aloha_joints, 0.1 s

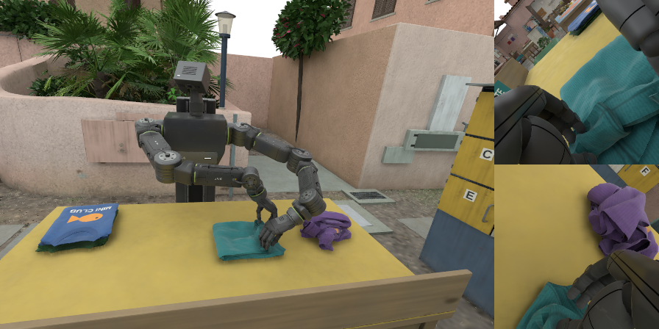R joints 77 -17 -89 65 78 -59 -5, 435 264 822, -1 -14 -99, 7 99 -14, 22, tips 12 22 104, 18 57 106, 3 56 106, -11 58 103, -25 59 93. L joints 71 53 -79 72 128 -69 -82, 565 245 822, 0 -19 -98, -4 98 -19, 22, tips 13 -24 104, 17 -60 106, 3 -58 105, -12 -58 103, -25 -59 93. Torso joints 632. Base. Camera 1211 4 1329, -92 21 -32, 19 98 7
[1.237, 0.924, -1.375, 1.260, 2.238, -1.197, -1.430, 0.27, 0.013, -0.024, 0.104, 0.017, -0.060, 0.106, 0.003, -0.058, 0.105, -0.012, -0.058, 0.103, -0.025, -0.059, 0.093, 1.352, -0.290, -1.560, 1.135, 1.369, -1.037, -0.083, 0.27, 0.012, 0.022, 0.104, 0.018, 0.057, 0.106, 0.003, 0.056, 0.106, -0.011, 0.058, 0.103, -0.025, 0.059, 0.093, 0.632, 0.000, 0.000, 0.000]

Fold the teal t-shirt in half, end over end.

[1.263, 0.925, -1.397, 1.275, 2.188, -1.200, -1.393, 0.47, 0.013, -0.015, 0.104, 0.017, -0.064, 0.105, 0.004, -0.064, 0.105, -0.010, -0.063, 0.102, -0.024, -0.064, 0.092, 1.339, -0.276, -1.554, 1.156, 1.352, -0.999, -0.078, 0.46, 0.012, 0.015, 0.104, 0.018, 0.063, 0.105, 0.003, 0.063, 0.105, -0.010, 0.063, 0.102, -0.023, 0.064, 0.092, 0.632, 0.000, 0.000, 0.000]
